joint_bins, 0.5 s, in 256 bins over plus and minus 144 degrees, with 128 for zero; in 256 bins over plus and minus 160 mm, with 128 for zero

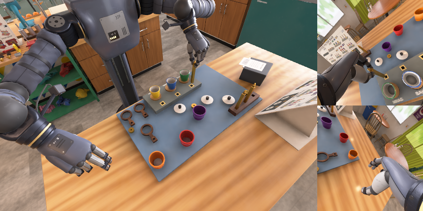R joints 64 57 -42 84 80 -78 -12, 612 -361 194, -1 0 -100, 87 50 0, 71, tips 15 4 124, 24 90 126, 6 90 125, -10 40 66, -21 39 60. L joints 72 51 -62 127 54 -93 64, 495 171 179, 1 0 -100, -100 5 -1, 0, tips 14 -37 124, 17 -57 126, 7 -45 63, -11 -43 56, -22 -42 51. Torso joints 699. Base. Camera 860 -269 589, -54 32 -78, 61 78 -10

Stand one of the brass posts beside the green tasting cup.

128 128 128 128 128 128 128 190 128 128 128 128 128 128 128 128 128 128 128 128 128 128 128 127 128 127 128 127 129 128 1 129 128 128 128 128 128 128 128 128 128 128 128 128 128 128 128 128 128 128
